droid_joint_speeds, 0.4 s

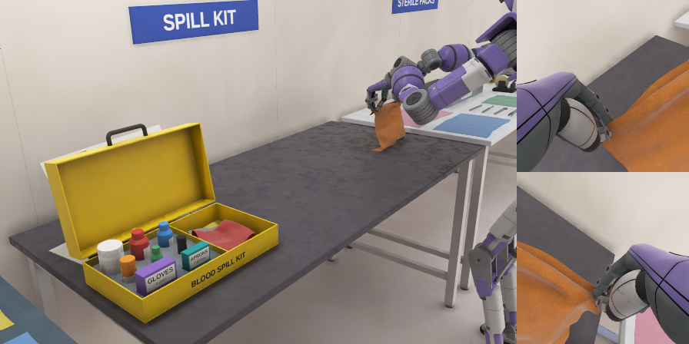R joints 87 41 -78 104 33 -72 68, 571 -119 176, 11 0 -99, 99 1 11, 0, tips 16 47 121, 24 57 125, 4 55 124, -10 43 56. L joints 64 26 -48 104 18 -85 49, 566 89 176, 11 1 -99, -99 0 -11, 0, tips 16 -42 122, 23 -57 125, 6 -55 124, -10 -43 56. Torso joints 483. Base. Camera -469 1860 649, 66 -67 -35, -72 -69 -4

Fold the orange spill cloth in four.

[0.20, -0.07, 0.06, -0.08, 0.14, -0.08, -0.10, 1.00, 0.000, 0.000, 0.000, 0.000, 0.000, 0.000, 0.000, 0.000, 0.000, 0.000, 0.000, 0.000, 0.20, -0.04, 0.10, -0.06, 0.10, -0.10, -0.10, 1.00, 0.000, 0.000, 0.000, 0.000, 0.000, 0.000, 0.000, 0.000, 0.000, 0.000, 0.000, 0.000, 0.001, 0.000, 0.000, 0.000]
